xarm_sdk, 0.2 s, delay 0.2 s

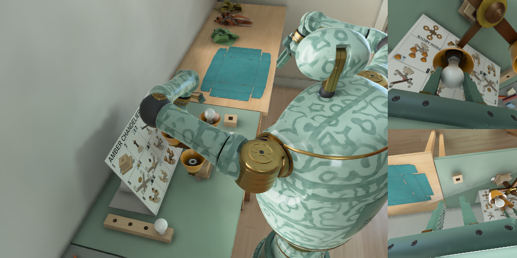R 478 -367 326, 35 33 -88, -68 73 0, 31. L 555 150 215, 16 25 -95, -84 54 0, 43. Base. Camera -279 684 1047, 60 -46 -66, -63 -78 -3
right.set_servo_cartesian([478.5, -366.9, 326.4, -179.8, 28.7, -136.8])
right.set_gripper_position(239)
left.set_servo_cartesian([554.8, 150.1, 214.6, -179.9, 17.4, -122.6])
left.set_gripper_position(330)
base.move(0.0, 0.0, 0.0)

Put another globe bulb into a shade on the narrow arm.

right.set_servo_cartesian([478.2, -366.6, 326.5, -179.8, 28.7, -136.8])
left.set_servo_cartesian([554.5, 150.1, 213.0, -179.9, 17.4, -122.7])
left.set_gripper_position(500)
